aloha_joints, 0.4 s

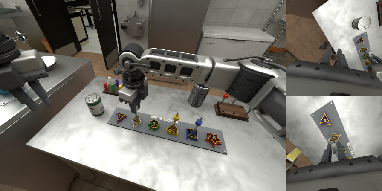R joints 84 5 -85 85 -96 94 -164, 420 50 105, 0 0 -100, 89 -45 0, 18. L joints 131 73 -109 127 111 -99 90, 315 285 233, 0 0 -100, 59 -81 0, 20. Torso joints 255. Base. Head 3 43. Camera 122 4 451, 73 4 -68, 5 -100 0
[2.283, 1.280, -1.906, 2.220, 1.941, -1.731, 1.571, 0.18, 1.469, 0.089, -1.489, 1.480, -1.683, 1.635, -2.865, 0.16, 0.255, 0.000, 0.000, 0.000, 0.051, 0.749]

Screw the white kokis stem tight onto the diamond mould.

[2.283, 1.280, -1.906, 2.219, 1.941, -1.731, 1.570, 0.18, 1.448, 0.087, -1.469, 1.477, -1.703, 1.651, -2.005, 0.00, 0.255, 0.000, 0.000, 0.000, 0.051, 0.749]
